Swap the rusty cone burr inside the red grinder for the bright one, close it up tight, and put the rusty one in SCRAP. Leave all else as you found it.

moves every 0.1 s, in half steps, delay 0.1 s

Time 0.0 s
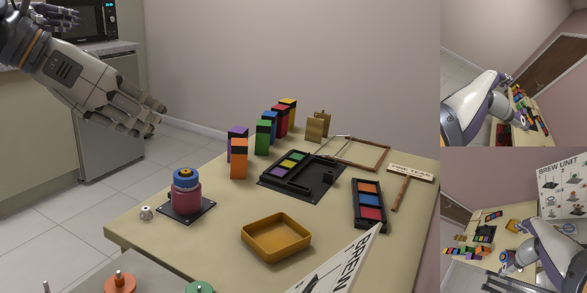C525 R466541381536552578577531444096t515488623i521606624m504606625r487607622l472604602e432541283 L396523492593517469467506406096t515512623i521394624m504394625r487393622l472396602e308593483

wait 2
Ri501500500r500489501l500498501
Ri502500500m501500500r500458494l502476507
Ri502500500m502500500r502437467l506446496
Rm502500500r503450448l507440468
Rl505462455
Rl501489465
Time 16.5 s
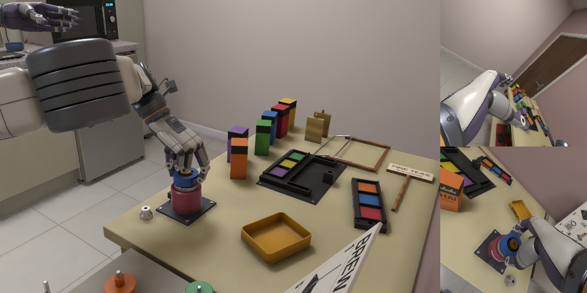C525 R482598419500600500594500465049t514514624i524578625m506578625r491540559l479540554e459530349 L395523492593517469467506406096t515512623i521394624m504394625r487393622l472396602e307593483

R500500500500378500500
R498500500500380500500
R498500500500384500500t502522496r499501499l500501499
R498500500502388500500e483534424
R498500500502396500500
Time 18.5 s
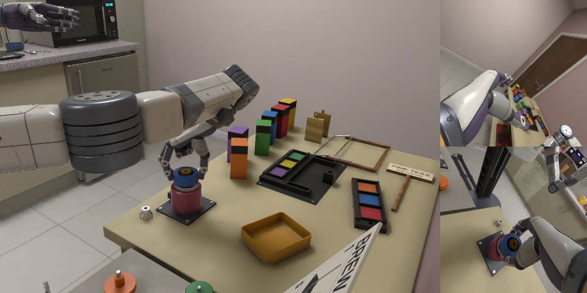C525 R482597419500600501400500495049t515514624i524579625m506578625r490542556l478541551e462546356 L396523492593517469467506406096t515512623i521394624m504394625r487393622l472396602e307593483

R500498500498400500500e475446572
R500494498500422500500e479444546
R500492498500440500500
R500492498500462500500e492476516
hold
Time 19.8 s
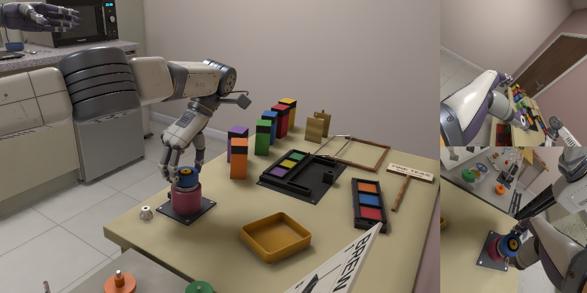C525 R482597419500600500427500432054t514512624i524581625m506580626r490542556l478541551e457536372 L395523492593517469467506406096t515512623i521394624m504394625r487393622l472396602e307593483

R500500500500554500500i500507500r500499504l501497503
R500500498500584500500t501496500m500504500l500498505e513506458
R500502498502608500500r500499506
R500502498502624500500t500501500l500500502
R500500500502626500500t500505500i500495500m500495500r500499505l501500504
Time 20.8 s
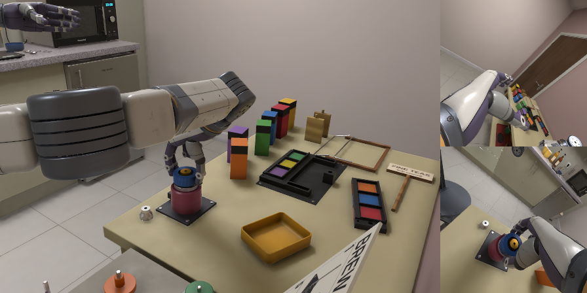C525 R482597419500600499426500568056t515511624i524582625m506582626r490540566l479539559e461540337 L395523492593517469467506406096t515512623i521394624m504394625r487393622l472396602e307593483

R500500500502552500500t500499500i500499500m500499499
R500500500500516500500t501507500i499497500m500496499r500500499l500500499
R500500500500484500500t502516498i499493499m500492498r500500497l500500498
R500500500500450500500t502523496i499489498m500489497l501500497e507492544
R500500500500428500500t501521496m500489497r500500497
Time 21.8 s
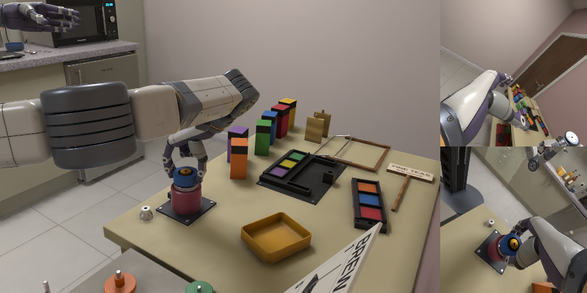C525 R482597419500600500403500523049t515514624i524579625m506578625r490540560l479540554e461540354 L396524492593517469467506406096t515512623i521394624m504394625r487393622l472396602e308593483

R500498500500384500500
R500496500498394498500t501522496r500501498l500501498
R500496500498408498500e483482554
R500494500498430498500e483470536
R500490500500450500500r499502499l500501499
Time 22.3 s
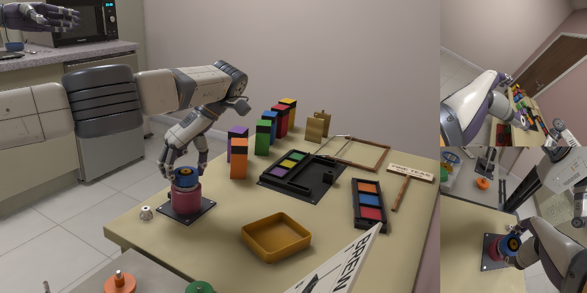C525 R482597419500600500418500443049t515514624i524578625m506578625r491541557l479541551e458538371 L396523492593517469467506406096t515512623i521394624m504394625r487393622l472396602e307593483

R500490500500472500500
hold
Re498490504
hold
hold
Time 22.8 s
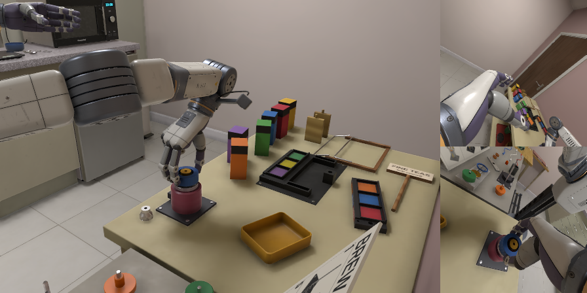C525 R482597419500600500429500430049t515514624i524578625m506578625r490542556l478542551e457536372 L396523492593517469467506406096t515512623i521394624m504394625r487393622l472396602e307593483

hold
R498496500t500511499i500494500m500494499
R498500500t500499500i500499500m500499500
R498500500500508500500t500498500i500502500m500502500
R500500500500518500500t500496500i500504500m500504500
R500502500500534500500t500493500i500509500m500509500r500499502l500499501
R500502500500552500500i500507500r500497503l501498505
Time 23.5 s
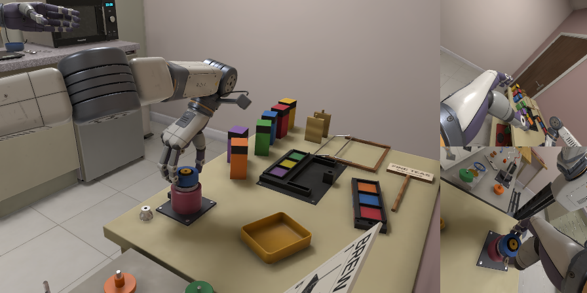C525 R482597419500600500424500435057t515510624i524582626m506582626r490542556l478542551e457537371 L395523492593517469467506406096t515512623i521394624m504394625r487393622l472396602e307593483

R500502498500582500500t500496500m500504500r500499506l500499504e513506462
R500502498500606500500t500499500r500499504l501498504
R500500498500620500500r500500503l500499504
R500500498502622502500t500501500r500500502l501499504
R500498500502624500500r500500502e514520370
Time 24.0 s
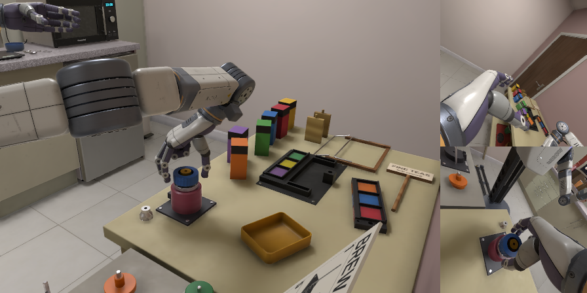C525 R482597419501600499400501503068t515505624i524588625m506588626r490540562l478539557e461538356 L396524492593517469467506406096t515512623i521394624m504394625r487393622l472396602e307593483

R500500498502624500500t500505500i500495500m500495500r500500503
R500498500502624500500
R500498500502622500500t500504500i500495500m500495500e486506378
R498498500502612500500t500504500i500495500m500494500
R498500500502598500500t500504500i500495500m500494500
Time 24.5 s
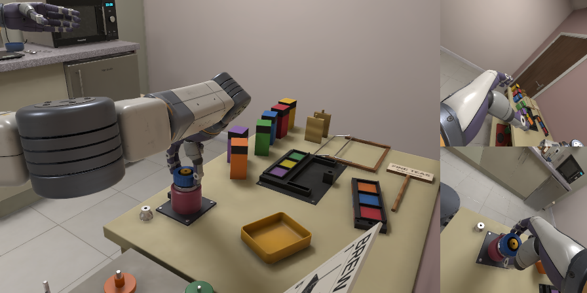C525 R483597419500600499440501580058t515510624i524583625m506583626r490540565l479539559e460541332 L396523492593517469467506406096t515512623i521394624m504394625r487393622l472396602e307593483

R498500500504574500500t500504500i500495500m500494499
R500500500502550500500t500504500i499500500m500500499
R500500500502516500500t500507500i499497500m500496499
R500500500500482500500t501515498i499493499m500492498r500500497l500501498e504492514
R500500500500450500500t502521496i499488498m500487497l501500497
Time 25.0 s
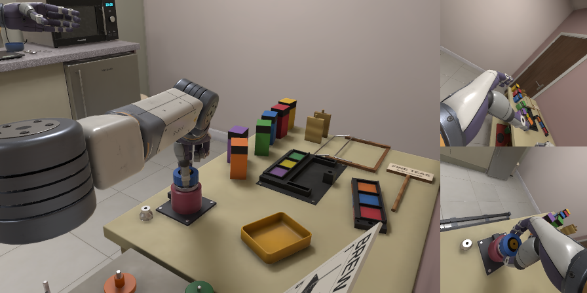C525 R482597419500600501489499599051t515514625i524580626m506580626r490540565l479539559e458543320 L395523492593517469467506406096t515512623i521394624m504394625r487393622l472396602e308593483

R500500500500428500500t501520496r500500497l501500497
R500500500500408500500t501521496i499487498m500487497r500500497l501500497
R500500500500394500500e518494598
R500500500500386500500r500500497l500500498
R500500500500384498500r500501497l500500498e508492620
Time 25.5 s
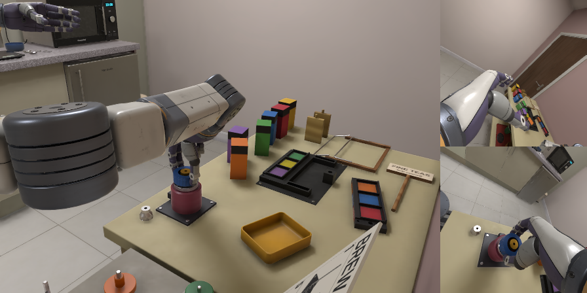C525 R482597419500600500437500577049t515515624i524579625m506579625r490540561l479539555e461541333 L396523492593517469467506406096t515512623i521394624m504394625r487393622l472396602e307593483

R500500500500382498500
R500498500500384500500r500501498l500501498
R500498500498384500500e486498612
R500498500498386500500
R500498500498394498500t500522496r500501499l500501499
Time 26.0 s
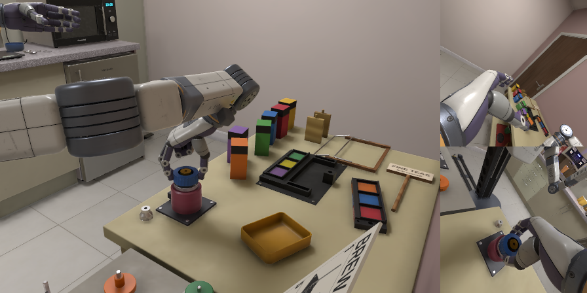C525 R482597419500600501401500485049t516514624i524578625m506578625r490541557l479540552e460541364 L396524492593517469467506406096t515512623i521394624m504394625r487393622l472396602e308593483

R500496500500410498500e483476552
R500494500500430498500e485466538
R500492500500448498500r499501499l500501499
R500492500498472498500e492480514
R500492500
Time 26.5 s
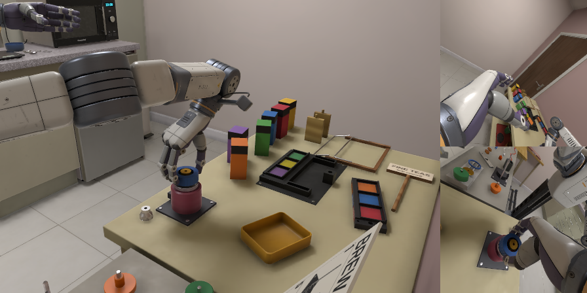C525 R482597419499600501427500431049t516514624i524578625m506578625r490542556l478542551e457536372 L396523492593517469467506406096t515512623i521394624m504394625r487393622l472396602e307593483

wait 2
R498496500t500517498i499491499m500491498r500501500
R498500500t500506500i500497500m500497500r500501500
R498502500500506500500t500499500i500501500m500501500r500499500
R500502500500516500500t500497500i500503500m500503500r500499500
R500502500500534500500t500496500i500505500m500505500
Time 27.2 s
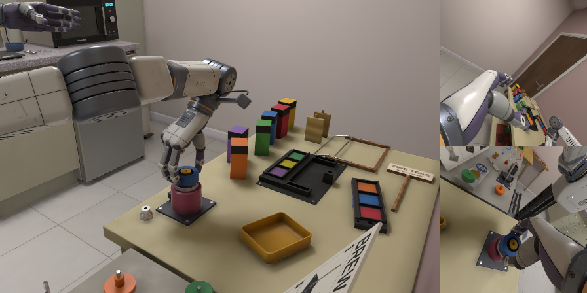C525 R482597419500600500427500431053t516512625i524580625m506579626r490542556l478542550e457536372 L396523492593517469467506406096t515512623i521394624m504394625r487393622l472396602e307593483

R500500500500554500500t500493500i500508500m500508500r500499504l501498502
R500500500500582500500t500495500i500506500l501498505e511506460
R502500498502606500500r500499507l500499504
R502500498502618500500l500499506
R500500498502622502500r500500504e520518382
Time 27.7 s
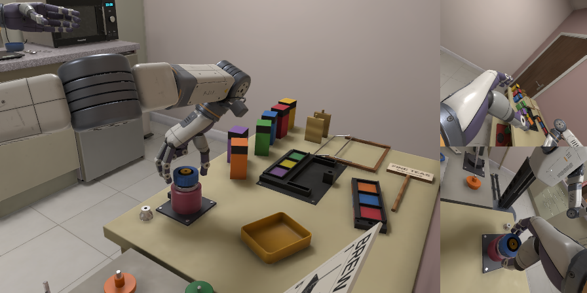C525 R482597419501600500401501484067t515506625i524587625m506588626r490540562l478540555e460538361 L395524492593517469467506406096t515512623i521394624m504394625r487393622l472396602e307593483

R500500500500624502500r500500502
R500500500500624500500t500504500i500495500m500495500r500500502l501500502
R500498500502624500500
R498498498502622498500t500504500i500495500m500495500
R498498498502610500500t500504500i500495500m500494500
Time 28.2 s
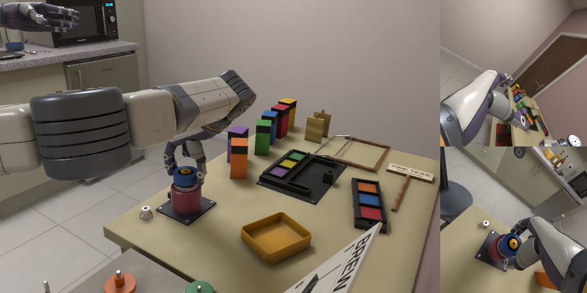C525 R482597419500600499433501574060t515509625i524583625m506583626r490540566l479539560e460541332 L396523492593517469467506406096t515512623i521394624m504394625r487393622l472396602e307593483

R498500500502596500500t500504500i500495500m500494500
R500500502504574500500t500504500i499500500m500499499e485502444
R500500502502550500500t499504500
R500500500502516500500t500503500i500498500m500497499e496506486
R500500500500482500500t500511499i500493499m500492499r500500498l500500498
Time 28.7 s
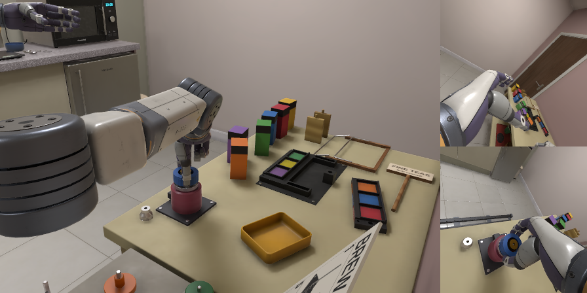C525 R482597419500600500488500599054t515512625i523581626m506581625r490540566l479539560e457542320 L395523492593517469467506406096t515512623i521394624m504394625r487393622l472396602e307593483

R500502500500450498500t502519497i499489499m500489498r500500497
R500500500498428498500t501521496i499488498m500488497l501500497
R500500500500408500500t501522496i499488498m500488497r500500497
R500500500500394500500i499487498r500500497l501501497
R500500500500386500500e514490612
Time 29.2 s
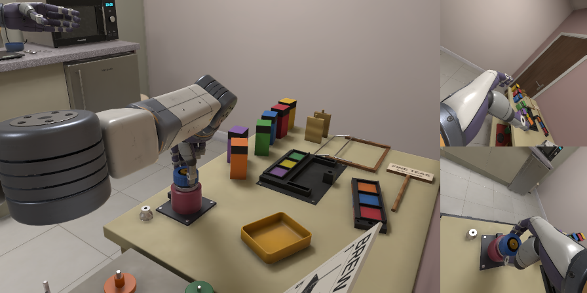C525 R482597419500600500451500587049t515515624i524579625m506578625r490540563l479539557e460543328 L395523492593517469467506406096t515512623i521394624m504394625r487393622l472396602e307593483

R500500500500384500500r500500497l500500498
R500500500498384500500l500500498
R500500500498382500500e492502620
R500498500498382498500i499488499r500501498l500501498e484490610
R500498500500386498500
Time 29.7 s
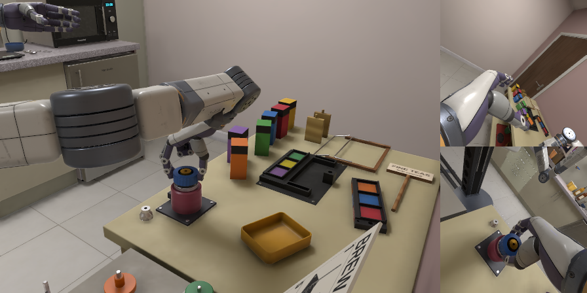C525 R482597419500600501401500513049t515514624i524578625m506578625r490540559l479540553e461542354 L396523492593517469467506406096t515512623i521394624m504394625r487393622l472396602e307593483

R500498500500396498500e483484574
R500498500498410500500t500522496r500501499l500501499e479472556
R500496500498430498500
R500492500498450498500e488470526
R500494500500472498500r499501499e494480512
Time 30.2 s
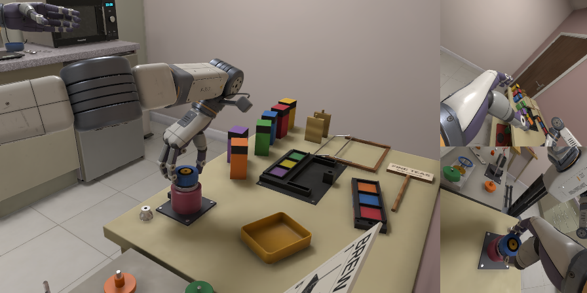C525 R482596419500600500423500436049t515514624i525578626m506578625r490542557l478541551e457537371 L396524492593517469467506406096t515512623i521394624m504394625r487393622l472396602e307593483

hold
hold
hold
R500494500500510500500t502520497i498490498m500489498
R500484498500520500500t502518497m500490498
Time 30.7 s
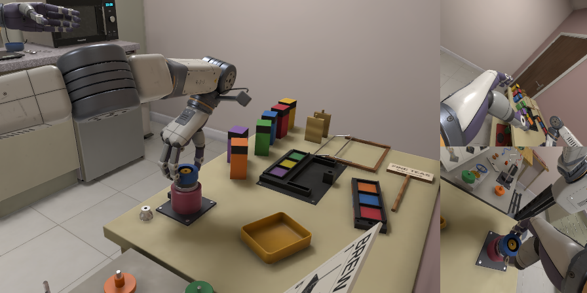C525 R482596419500600500429500430049t515514624i525578626m506578625r490542556l478541551e457535372 L396523492593517469467506406096t515512623i521394624m504394625r487393622l472396602e307593483

R500468498500530500500t501517497i498491498m500491498e498482492
R502456492500536500500i499491499e498472486
R507454470500540500500t501517498i499492499m500492498
R511464438500542500500t501516498
R518480406500542500500
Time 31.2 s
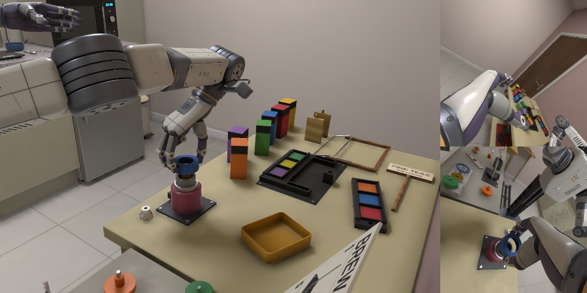C525 R482588417500600500415500448050t515513624i524578625m506578625r490542556l478541551e457531369 L395523492593517469467506406096t515512623i521394624m504394625r487393622l472396602e307593483

R522494386500542500500
R524510382500540502500
R522526388500540502500
R518554414500540500500t501515498
R511578442500542500500e501550426
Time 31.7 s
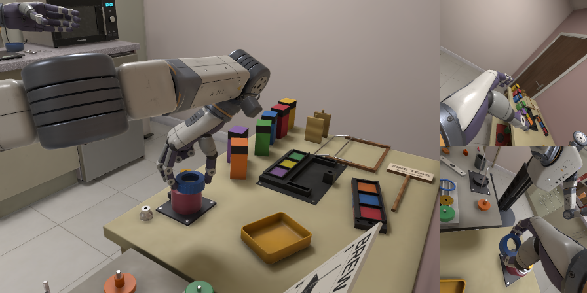C525 R487589390500600500402500483050t515513624i524578625m506578625r490542556l478541551e460535336 L395523492593517469467506406096t515512623i521394624m504394625r487393622l472396602e307593483

R507588472500542500500e501552450
R502586488500542500500e501540466
R500576498500540500500e499536472
R500564500500540500500e498530476
R500550500500536500500e496530474
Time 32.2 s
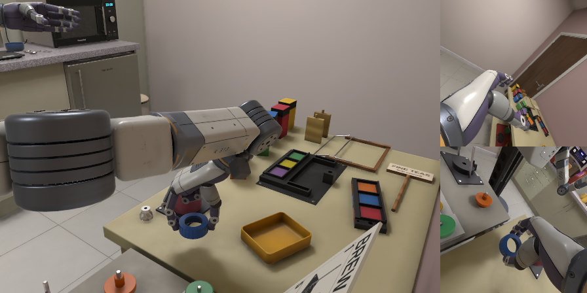C525 R488606385500600500401500513050t515513624i524578625m506578625r490543556l478541551e460543329 L396524492593517469467506406096t515512623i521394624m504394625r487393622l472396602e307593483

R500540500500532500500e496514480
R500528500502522500500e496512482
R500516500502512500500t500512499i499494500m500494499e498502492
R500510500t500504500i500498500m500498500e498506494
R500506500500502500500t500499500i500501500m500501500e500502500
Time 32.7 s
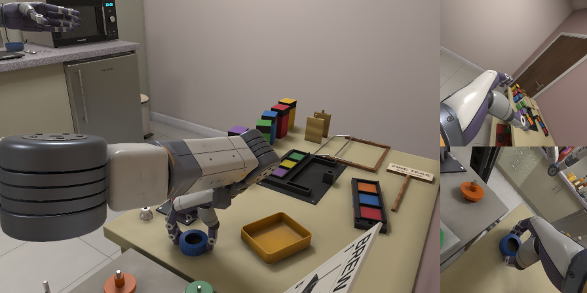C525 R488616385500600500406500535050t515513624i524578626m506578625r490543556l478541551e459547324 L395523492593517469467506406096t515512623i521394624m504394625r487393622l472396602e307593483

R500506500t500497500i500503500m500503500
Rt500496500i500505500m500505500
R500502500t500493500i500509500m500510500r500500503l500499501
R500496500t500495500i500507500m500507500r500499504l501498505
Rm500506500r500498507l500499504
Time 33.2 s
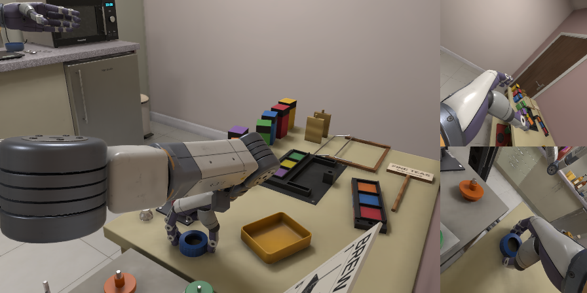C525 R488616385500600500407500536061t515508624i524584626m506583625r490542557l478541551e459548324 L396523492593517469467506406096t515512623i521394624m504394625r487393622l472396602e308593483

Rt501500500m500501500l500499503
Rt500501500r500501503l500500502
Rm500499500r500500502
Rr500500502l501500502
R500496500500506500500i500499500
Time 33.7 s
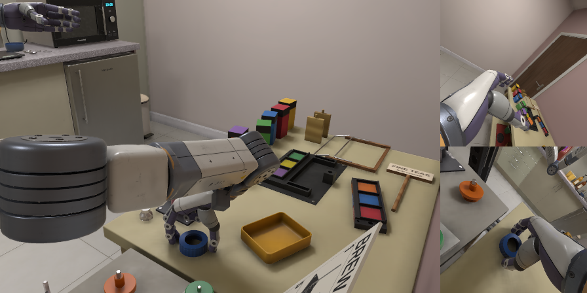C525 R488616385500600500407500536067t515506624i524588626m506588625r490541564l478540557e459548324 L396523492593517469467506406096t515512623i521394624m504394625r487393622l472396602e308593483

R500490500500516500500l500500502
R500476500500526500500r500499501l500500502
R500460500500536500500
R500440500500542500500t500505500i500495500m500495500
R500422500500546500500
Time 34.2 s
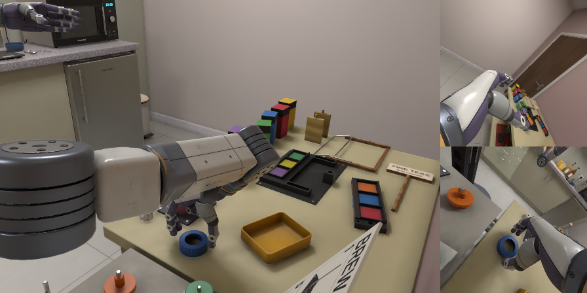C525 R488609385500600500417500555064t515507624i524586626m506587625r490540566l478539560e457548317 L396523492593517469467506406096t515512623i521394624m504394625r487393622l472396602e308593483

R498408508500546500500t500505500m500495500
R494398524500546500500t500504500r500500499l501500499
R489412552500544500500t500499500m500499500r500501500l501500500
R484436584500546500500t499500500
R480468604500546500500t500499500e509474528
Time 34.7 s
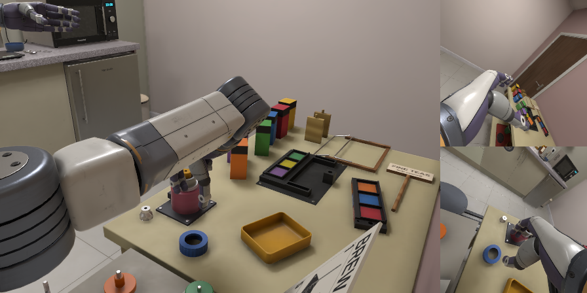C525 R487590391500600500439500579056t515511624i524582626m506582625r490540566l479539559e454547311 L395523492593517469467506406096t515512623i521394624m504394625r487393622l472396602e308593483

R478488610500546500500
R480500602500544500500
R480510594502544500500
R487522572502546500500
R491540546502546500500t500501500
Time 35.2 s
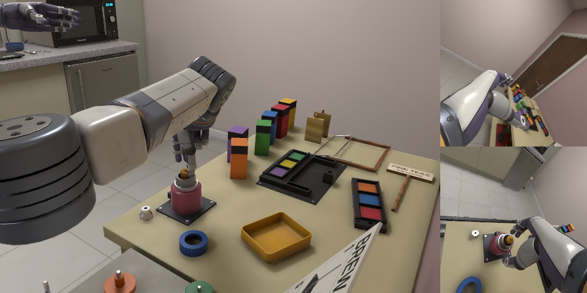C525 R483588415500600500472500596056t515511624i524582626m506582625r490541566l479539560e457542319 L395523492593517469467506406096t515512623i521394624m504394625r487393622l472396602e308593483

R496548522500544500500
R498546506500538500500
R500534502502530500500t500505500i500495500m500495500
R500524498500518500500
R500514500500510500500t500505500i500495500m500495500
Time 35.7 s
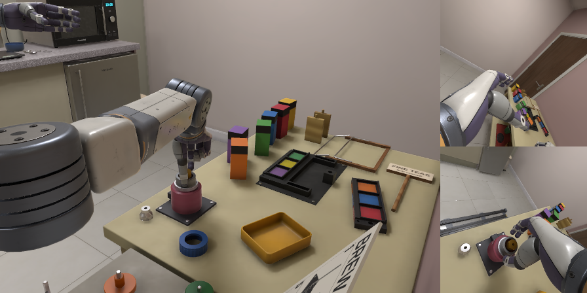C525 R482597419500600500503500600049t515515625i524579626m506578625r490541566l479539560e457544318 L395523492593517469467506406096t515512623i521394624m504394625r487393622l472396602e308593483

R500506500t500504500i500495500m500495500
Rt500504500i500495500m500495500
Rt500504500i500494500m500495500
Rt500499500i500494500m500499500
Rt500504499i500498499m500499499
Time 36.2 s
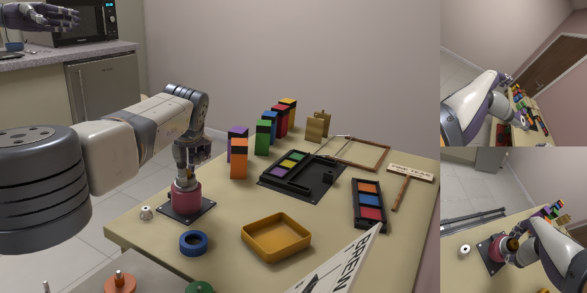C525 R482598419500600500505500600040t515518625i524572626m506573626r490541566l479539560e457544318 L395523492593517469467506406096t515512623i521394624m504394625r487393622l472396602e308593483

Rt501510498i499497499m500496499r500500498l500500498
R500498500500502500500t501512498i499497499r500500497
R500492500500510500500i499496499m500496499r500500497l501500497
R500484500500520500500i499494499m500495498r500500497
R500468500500532500500m500494498r500500497l501500498e494488488
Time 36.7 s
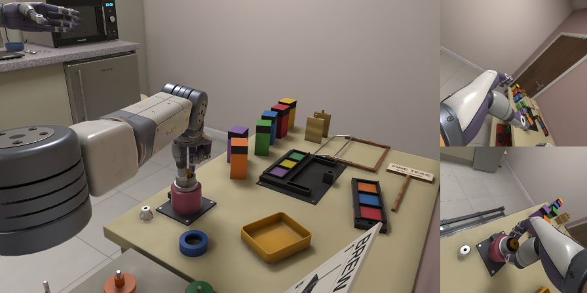C525 R482597419500600500511500599039t515520624i524573625m506573625r490540563l479540557e457544317 L396523492593517469467506406096t515512623i521394624m504394625r487393622l472396602e308593483

R502452500500540498500t500511498r500500497l500500498
R508436498500544498500r500500497l500500498
R520434492500544500500t501513498i500493499m500494499l500500498
R552450481500546500500t501514498r500501497l500501498
R585476472500546500500t501515497m500493498l500501498
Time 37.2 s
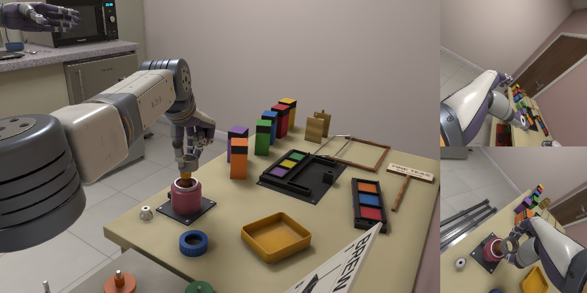C525 R486585417500600500544500590038t515520624i524573625m506573625r490540559l479540553e456541315 L395523492593517469467506406096t515512623i521394624m504394625r487393622l472396602e308593483

R607502464500546500500r500501498l500501498
R607522466500544500500i498492499r500501498
R585552472500544500500
R556576481500544500500
R528590491500544500500i499492498r499502499l500501499
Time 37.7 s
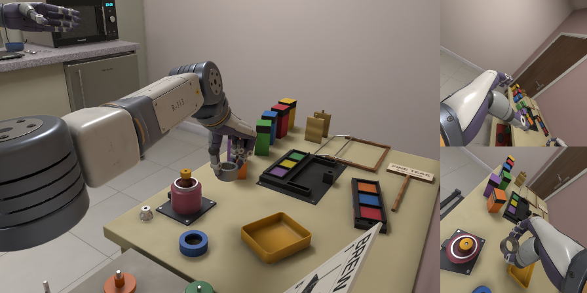C525 R507592410500600500573500568038t515520624i524573626m506572625r490542556l478541551e456542317 L396523492593517469467506406096t515512623i521394624m504394625r487393622l472396602e308593483

R510586498500544498500
R502576500500546498500
R500564500500544498500e510510526
R498550500500540500500e509510528
R498540500500534500500
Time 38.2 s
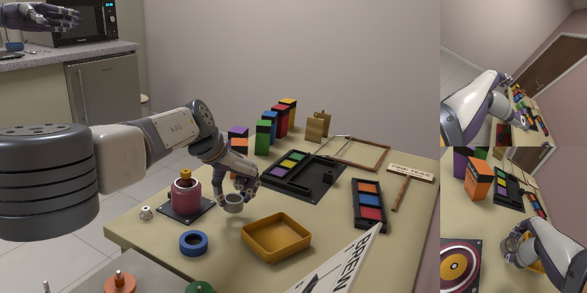C525 R509608410501600500591499541038t515520624i524572625m506572625r490543555l478542551e458544321 L396523492593517469467506406096t515512623i521394624m504394625r487393622l472396602e308593483

R500526500500524500500
R500518500500516500500t501511498i499494499m500495499
R500510500t500504500i500498500m500498500
Rt500499500i500501500m500501500
Rt500497500i500503500m500503500
